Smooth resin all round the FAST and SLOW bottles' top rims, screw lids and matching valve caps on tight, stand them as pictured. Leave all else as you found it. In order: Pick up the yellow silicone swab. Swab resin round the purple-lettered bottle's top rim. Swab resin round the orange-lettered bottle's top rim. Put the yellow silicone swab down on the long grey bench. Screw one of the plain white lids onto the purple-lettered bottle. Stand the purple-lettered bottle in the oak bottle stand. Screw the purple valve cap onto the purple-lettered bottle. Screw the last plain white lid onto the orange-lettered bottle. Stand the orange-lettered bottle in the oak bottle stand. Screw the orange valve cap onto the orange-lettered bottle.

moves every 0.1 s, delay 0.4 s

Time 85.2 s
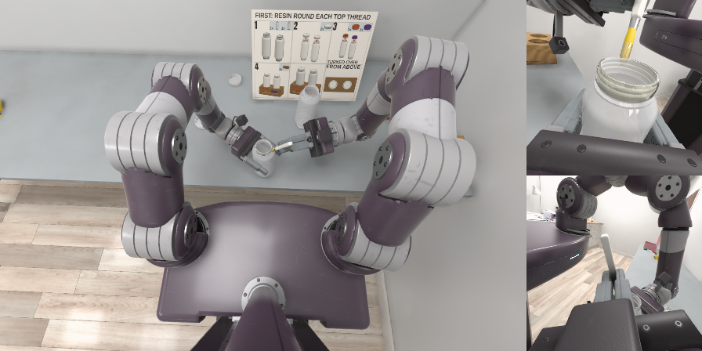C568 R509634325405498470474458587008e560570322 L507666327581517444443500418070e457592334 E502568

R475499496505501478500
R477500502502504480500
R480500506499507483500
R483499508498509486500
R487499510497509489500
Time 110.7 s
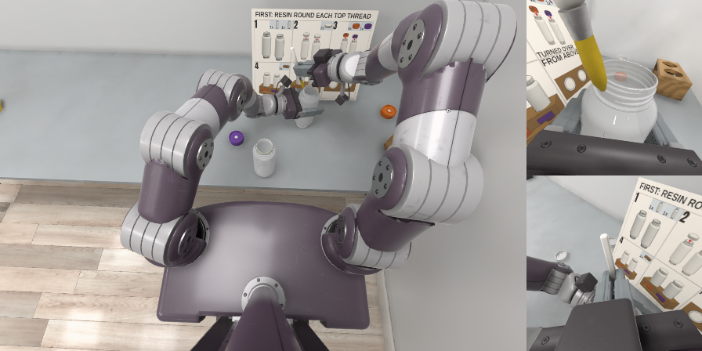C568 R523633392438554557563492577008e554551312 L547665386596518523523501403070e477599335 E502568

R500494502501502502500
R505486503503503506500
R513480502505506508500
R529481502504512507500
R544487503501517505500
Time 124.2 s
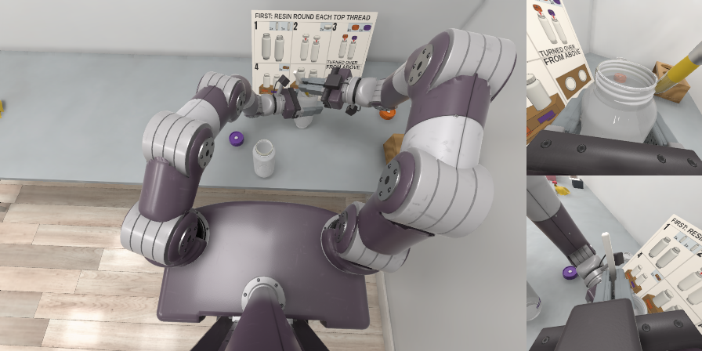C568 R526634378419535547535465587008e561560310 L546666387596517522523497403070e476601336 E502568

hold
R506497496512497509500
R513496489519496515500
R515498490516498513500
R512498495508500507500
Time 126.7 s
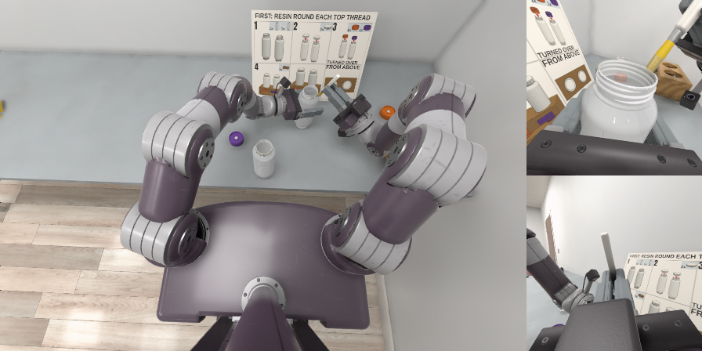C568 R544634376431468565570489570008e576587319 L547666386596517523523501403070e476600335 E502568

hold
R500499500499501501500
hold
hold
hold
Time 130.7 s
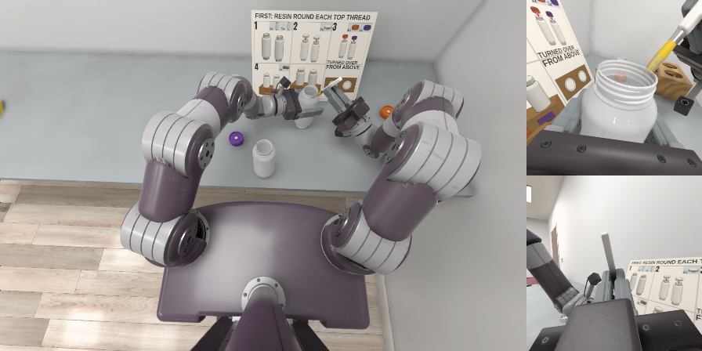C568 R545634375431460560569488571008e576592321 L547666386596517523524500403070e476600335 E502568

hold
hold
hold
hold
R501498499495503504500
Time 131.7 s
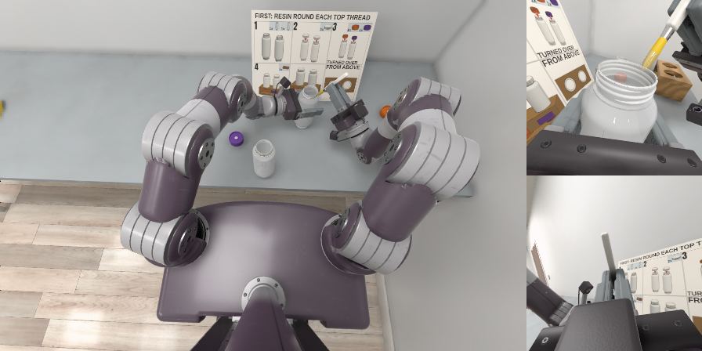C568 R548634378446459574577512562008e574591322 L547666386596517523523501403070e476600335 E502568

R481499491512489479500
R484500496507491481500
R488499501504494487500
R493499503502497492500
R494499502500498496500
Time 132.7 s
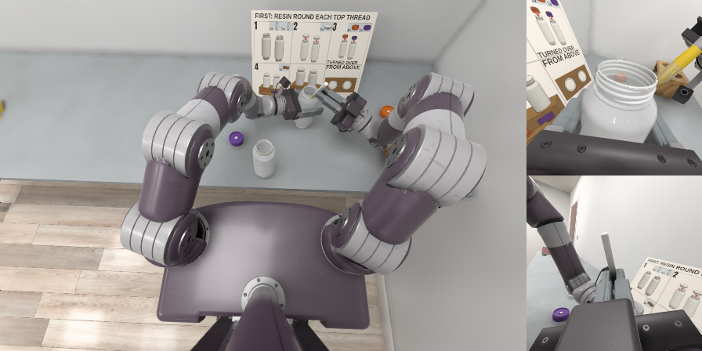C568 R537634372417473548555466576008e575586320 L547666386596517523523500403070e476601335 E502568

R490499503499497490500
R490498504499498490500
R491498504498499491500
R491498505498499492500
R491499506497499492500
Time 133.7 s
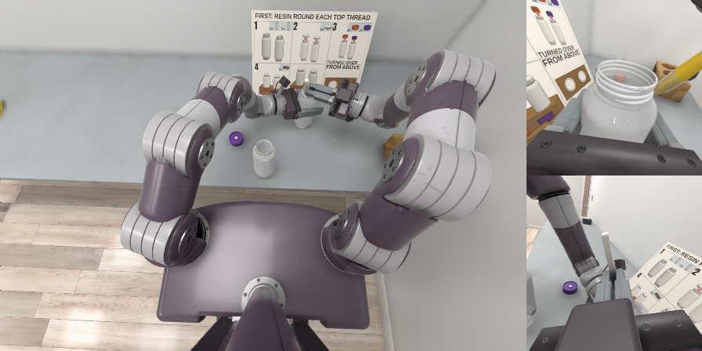C568 R529634374410507542536457583008e569572316 L547666386596517522523499403070e476601335 E502568

R494498510497502496500
R494498510498502496500
R496498508500502497500
hold
hold
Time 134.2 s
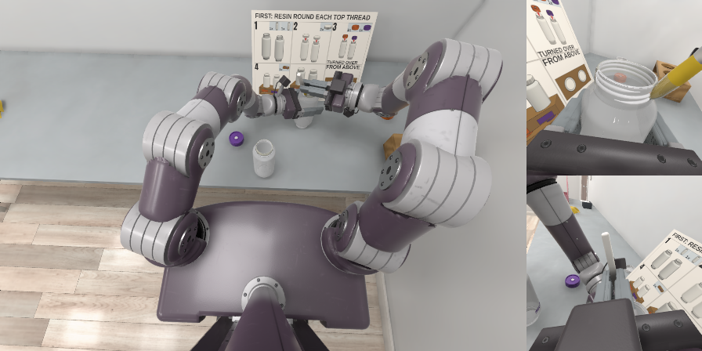C568 R526634377412523543533463587008e565566314 L547666387596517522523498403070e476601336 E502568

hold
hold
hold
hold
hold
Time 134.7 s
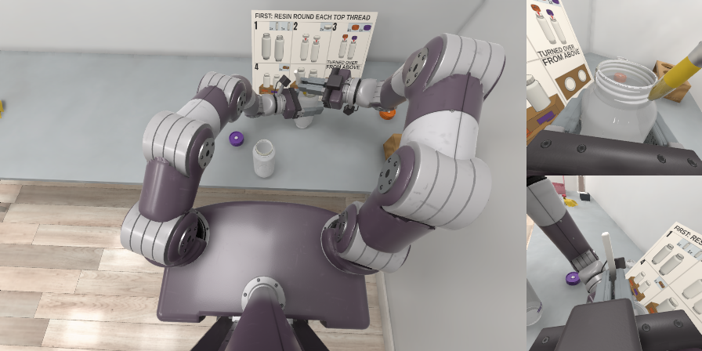C568 R525634378414528543533466588008e563563313 L547666387596517522523498403070e476601336 E502568

hold
hold
hold
hold
hold
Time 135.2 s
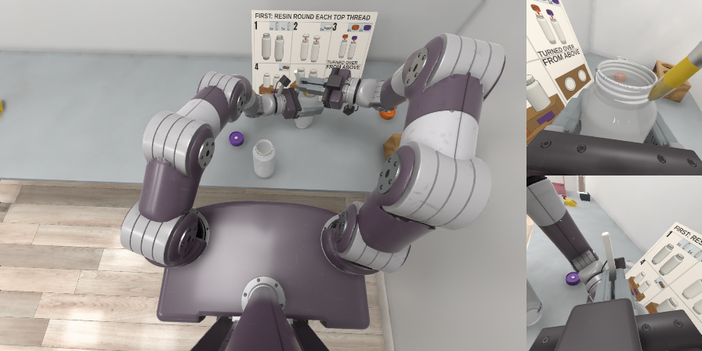C568 R525634378414528543533466588008e563563313 L547666387596517522523498403070e476601335 E502568

hold
hold
hold
hold
hold
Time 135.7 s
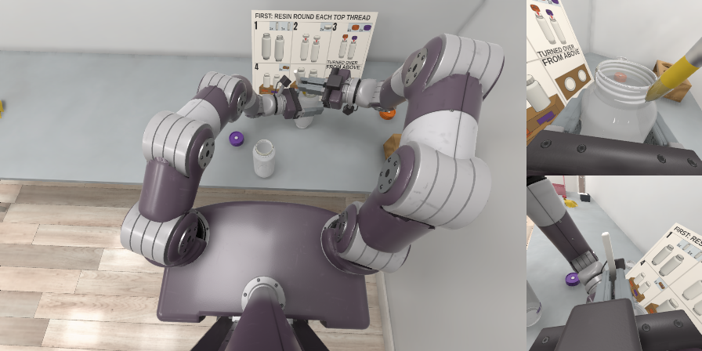C568 R525634378414527543533465588008e563564313 L547666387596518522523499403070e476601335 E502568

R499498504502501499500
R497498506500502498500
R496498508499503497500
R496498510498504497500 L499503496
R497498511497505497500
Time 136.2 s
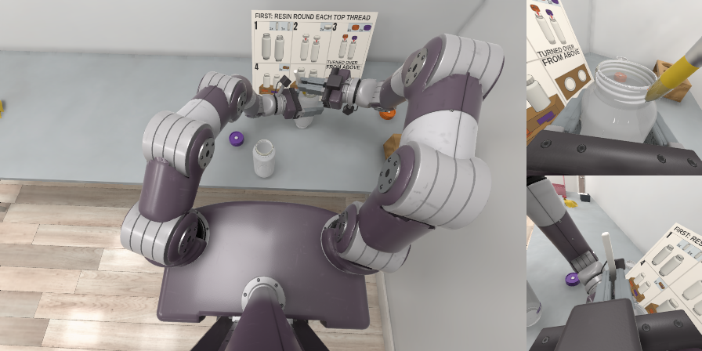C568 R525634378414527543533465588008e563564313 L547666387596518522523499403070e476601335 E502568

R498498512496505497500
R500498511496506497500
R501498512496507498500
R501498512497507499500
R502498512497507499500
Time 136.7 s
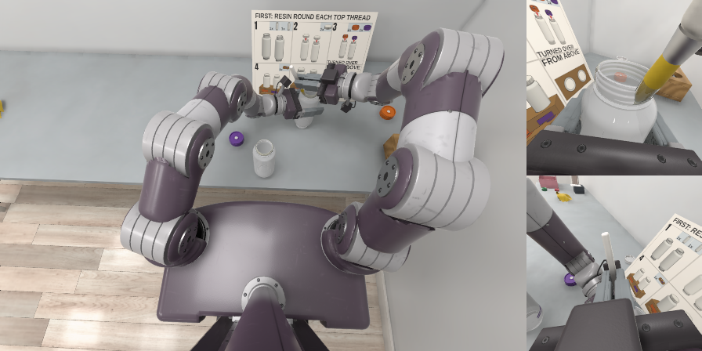C568 R523634382418535545537472589008e560561313 L547666386596518523523500403070e477600335 E502568

R503499511496508498500
R503499511496508498500
R504499510496508499500
R505499509497508500500
R504500505498506500500
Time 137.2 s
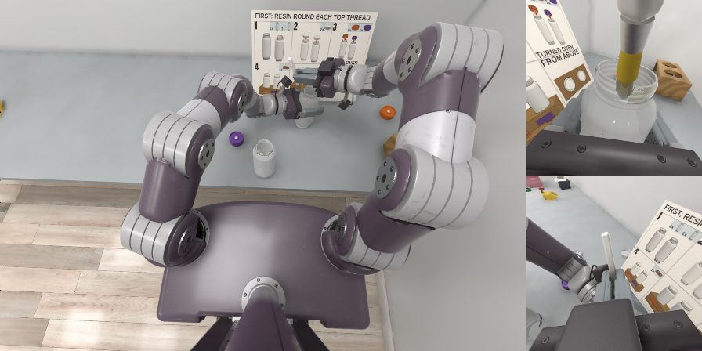C568 R522634386423540549545481587008e558559313 L548666386596518522523500403071e477600335 E502568

hold
hold
hold
hold
hold
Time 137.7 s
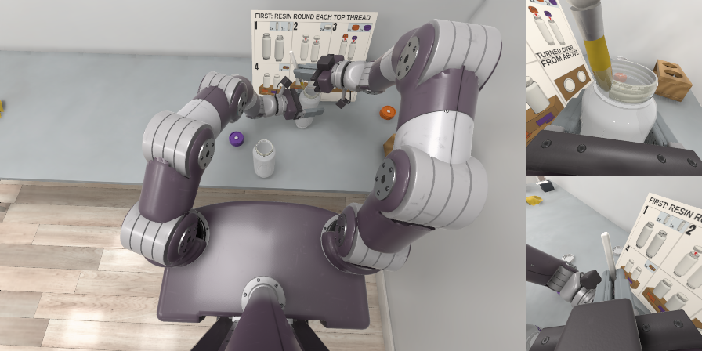C568 R523634391429543555556488582008e556558313 L548666386596517523523501403070e477600335 E502568

R504499503498504499500
R506499506496507500500
R507500507496508500500
R507500506497508500500
R507499506497509501500
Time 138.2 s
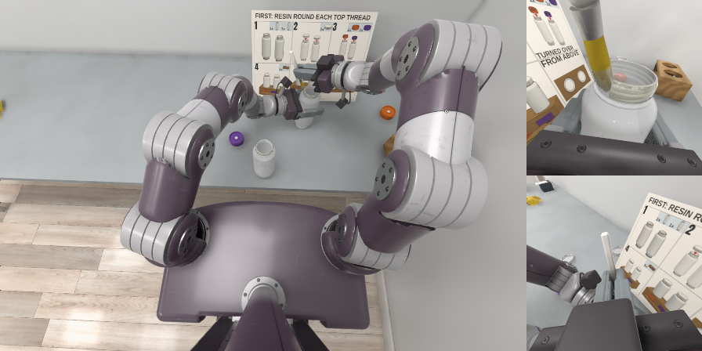C568 R523634391429544555556488582008e556558312 L548666386596517523523501403070e477600335 E502568

R508499505496509501500
R508499505496509501500
R508500504497509501500e498499495
R508500503497509501500e498499495
R509500502497509502500e499499496
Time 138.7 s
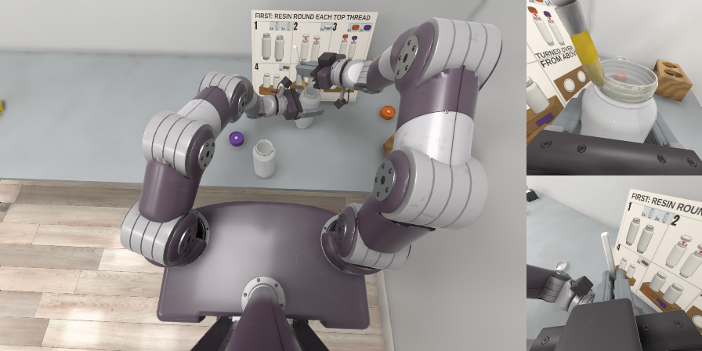C568 R525634394435545562568496574008e556557312 L548666386596518523523501403070e477600335 E502568

R509500502497509502500e500498497
R510500502497509502500e500498497
R510500501497509502500e499498496 Le498504502
R509500500497508502500
R506500499
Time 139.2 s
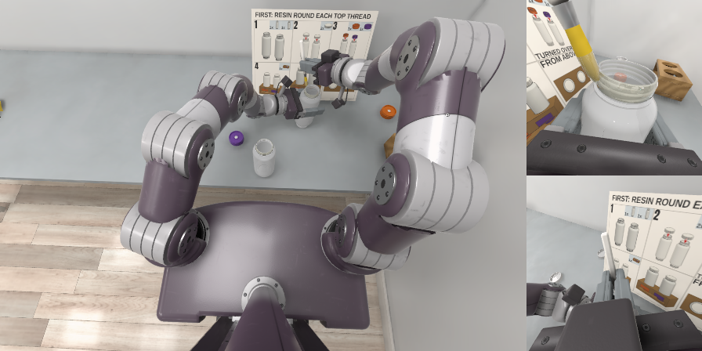C568 R529633397442544569578505562008e555556311 L548665386596518523523501403070e477599335 E502568

R504500498498502499500
hold
hold
hold
hold
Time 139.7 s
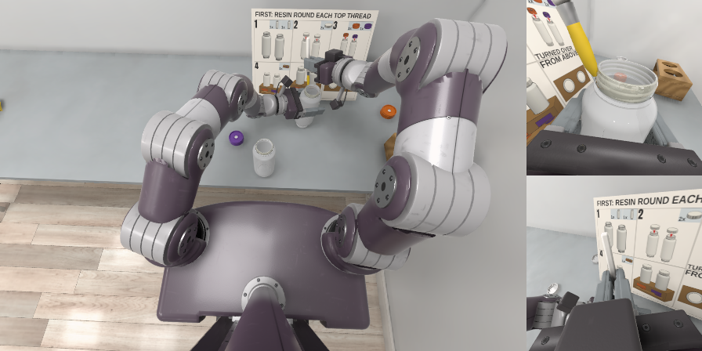C568 R532632398448543574584511553008e555556310 L548665386596517523523502403070e477599335 E502568

hold
hold
R500497499500500499500 L497501499499499499500
R499493499503499501500 L499500499500500500524
R501484494506500503500 L499499499
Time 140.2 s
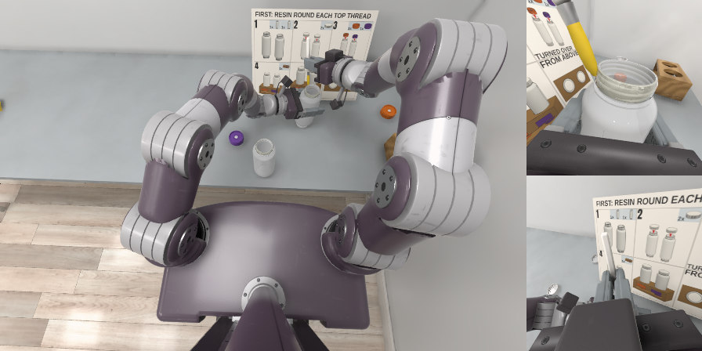C568 R532632398448543574584511552008e554556310 L548665386596517523523502403070e477599335 E502568

R506477487508504506500
R518479474503515509500
R529487462495526511500
R535503454487534512500
R535518451482538513500 L498499498
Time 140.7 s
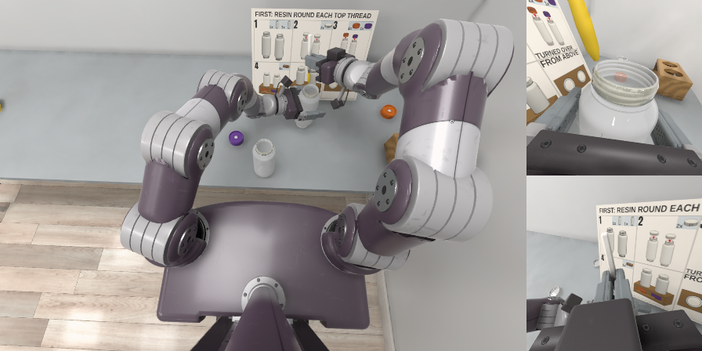C568 R532628397448538576584510553008e555555307 L547665385596518523523502403094e477599334 E502568

R532533450477540516500 L494498498
R527543450475538518500 L487497497
R521551452472536518500 L474496494500499501500
R517556453471533519500 L462496493499499503495
R512559453469531519500 L450499494495498507500
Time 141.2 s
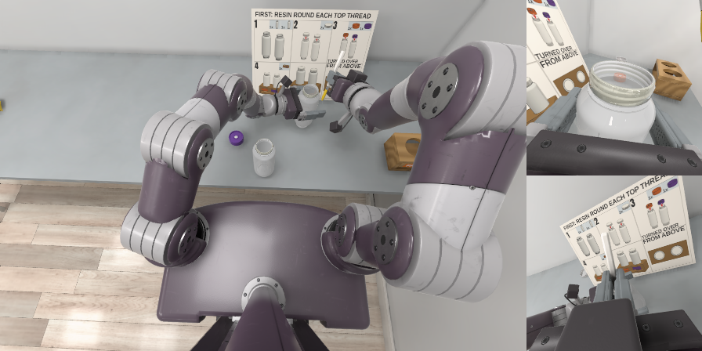C568 R548628376484545588594534500008e551546288 L547665385596517523523502403094e477599335 E502568

R510560453468530519500 L441503495492496511495
R509558454467530518500 L435507496490494516500
R510554455468530515500 L435509497490494518497
R509543461474527512500 L441508498491494516500
R508534468481525509500 L449508499491494514500
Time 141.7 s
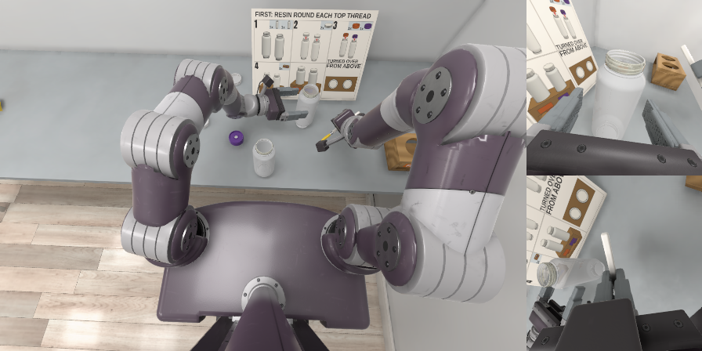C568 R558656352508583556558542430008e549546288 L529664383594525525526499403085e468592334 E502568

R507529473485523508500 L452507498492495514497
R505529477489519506500 L444507498491494516500
R503528484494514504500 L435508498491492518497
R501521491498508502500 L429509497490490519500
R500513497e518509550 L429509497491490519500
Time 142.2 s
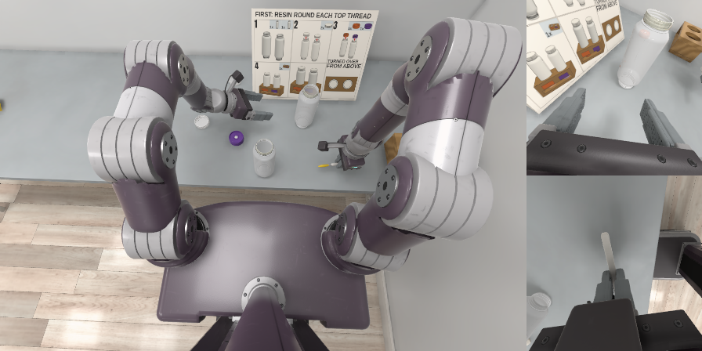C568 R563680333501600509507509401008e557555308 L499668382580553528538492408079e453578331 E502568

R500506499e517501551 L428509497491489519500
R500504499500500500500 L429508498491489520500
L434507499492490519500
L441506498494491517500
L459504498496493512500
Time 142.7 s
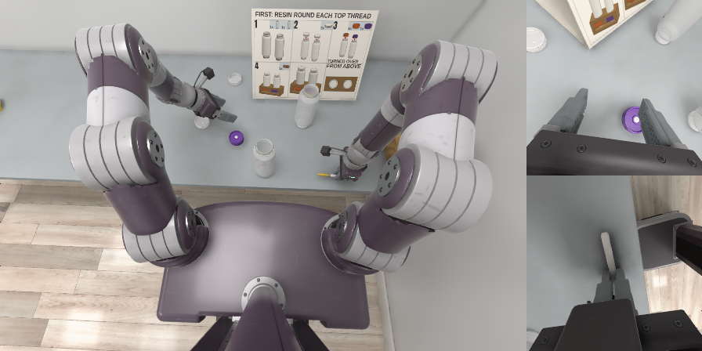C568 R564691328496600501490501401008e562565313 L465673381555579528554492416076e441570328 E502568

R505502494 L477501498498496507500
L490500499
hold
hold
hold
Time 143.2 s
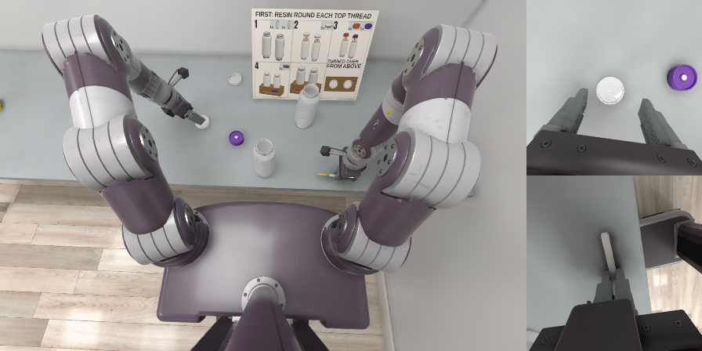C568 R564692328496600502489502401008e565565320 L437676380529593525567499426076e433566326 E502568

hold
hold
R501500497 L501499499
R501500496 L502499499
R501500497
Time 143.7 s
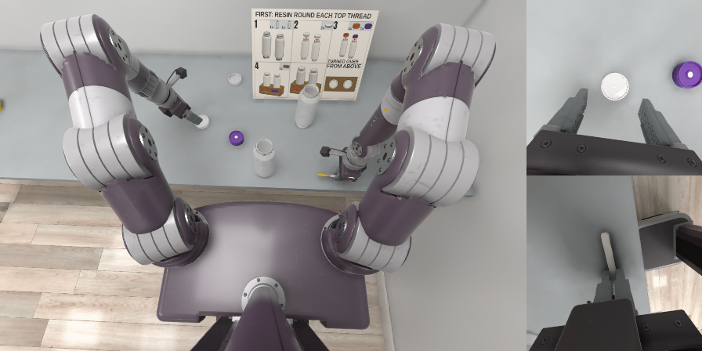C568 R564692328496600502489502401008e565565321 L435676380527593524567500426076e432566327 E502568

hold
hold
hold
hold
L500500499
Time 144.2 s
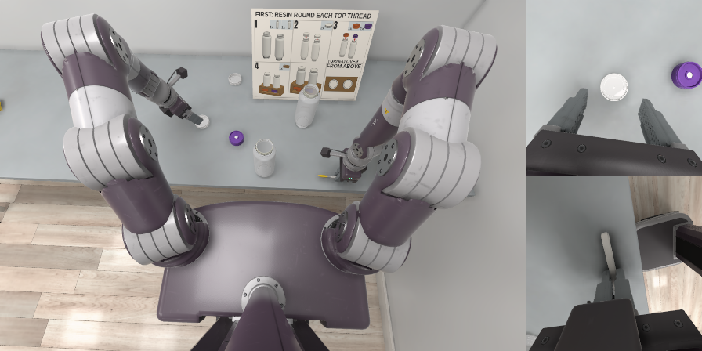C568 R565692328496600502489502401008e565566320 L435676380527593524567500426076e432566327 E502568

L502505500
L503511501500499501500
L506520504
L508527506
L508528506500500500500
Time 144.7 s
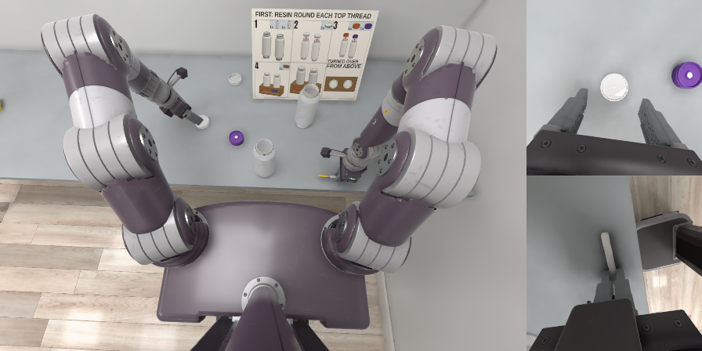C568 R565692328496600502489502401008e565566320 L435677380527593524567500426076e432566327 E502568

L506524505
L504516503
L502508502
L501502500
hold
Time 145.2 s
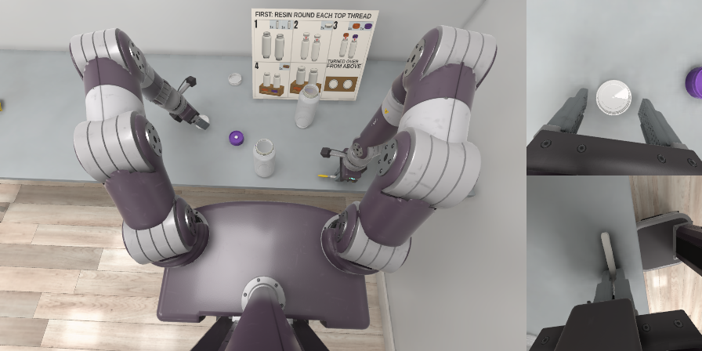C568 R565692328496600502489502401008e565566320 L438688383526593524568500427076e433575332 E502568

hold
L500499500500500500460
L500499500500500500460
L500499499500500500460
L500499499500500500490
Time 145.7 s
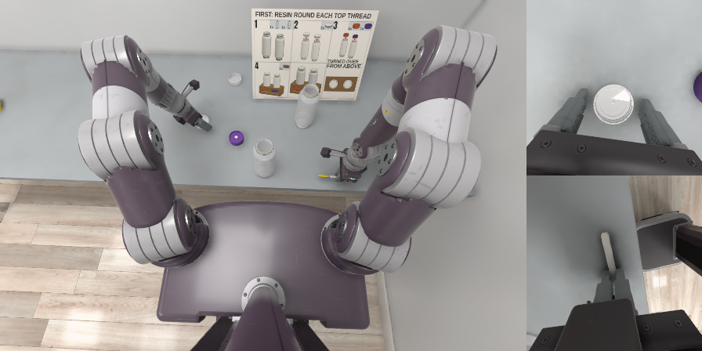C568 R565692328496600502489502401008e565566320 L440692384526593524568500427076e434579334 E502568

L500499499500500500490
L500499499500500500490
hold
hold
hold
